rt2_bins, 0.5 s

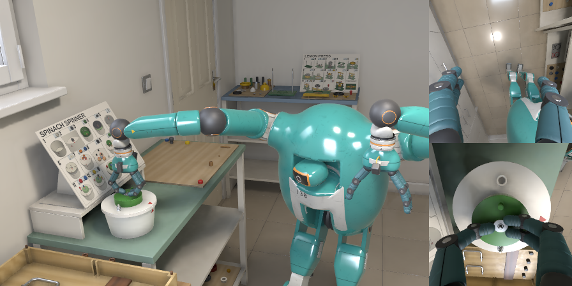R 505 -532 128, 1 -2 -100, -33 95 -2, 14, tips 0 -17 129, 12 12 131, -12 15 130. L 390 260 234, 0 0 -100, 0 -100 0, 126, tips 0 75 145, 12 -74 147, -12 -74 147. Base. Camera 1474 478 775, -79 -52 -33, -54 84 -5

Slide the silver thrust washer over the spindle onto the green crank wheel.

0 128 128 128 128 128 128 213 128 122 130 128 133 129 128 133 129 128 128 128 128 128 128 0 128 128 128 128 128 128 128 128 128 128 128 128
